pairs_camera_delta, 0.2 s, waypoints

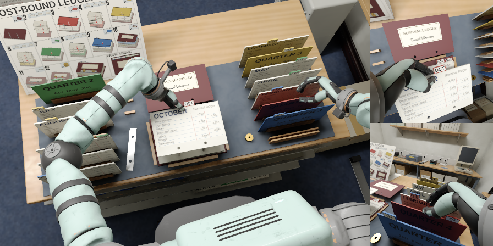R 337 -83 1046, -63 24 73, -12 -97 22, 13, tips 13 26 105, 17 53 105, 3 52 105. L -5 -36 1080, 73 65 22, 20 11 -97, 0, tips 17 -47 96, 18 -57 106, 3 -54 106. Base. Camera 1132, 1 -33 -95

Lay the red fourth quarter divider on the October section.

R: position x=+0 y=+0 z=+0 rotation rx=+0.0 ry=+0.1 rz=+0.0 grip=-1 thumb thumb_x=+0 thumb_y=+0 thumb_z=+0 middle middle_x=+0 middle_y=+0 middle_z=+1 | L: position x=+0 y=+2 z=+5 rotation rx=-0.1 ry=+0.0 rz=+0.0 thumb thumb_x=+1 thumb_y=-9 thumb_z=-6 index index_x=+0 index_y=+8 index_z=-2 middle middle_x=+0 middle_y=+7 middle_z=-3 | base forward=+0 left=+0 turn_left=+0.0
